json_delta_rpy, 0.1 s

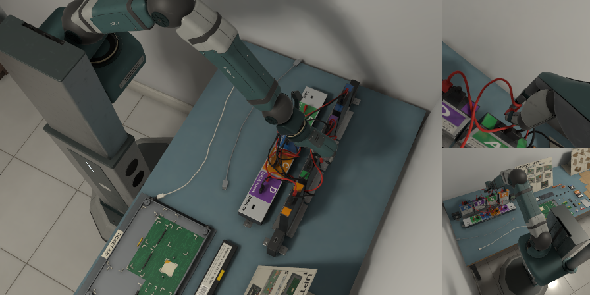R 135 -657 182, 6 -7 -100, 1 -100 7, 0, tips 15 37 124, 16 55 125, 6 45 63. Base. Camera -459 -804 1431, 35 29 -89, 52 -85 -7

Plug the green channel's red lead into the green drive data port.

{"arm": {"position": {"x": -1.5, "y": 4.6, "z": -0.3}}}
